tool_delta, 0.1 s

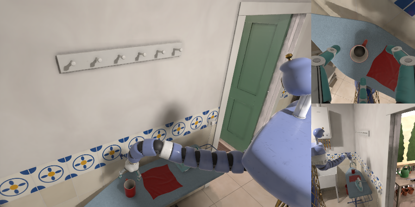R -172 974 817, -21 96 20, 87 9 49, 121, tips 0 -69 147, 59 34 147, -59 34 147. Camera 2049, 0 48 88, 100 0 0

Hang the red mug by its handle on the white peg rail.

R492502528500500500499t500500500i501501500m499501500
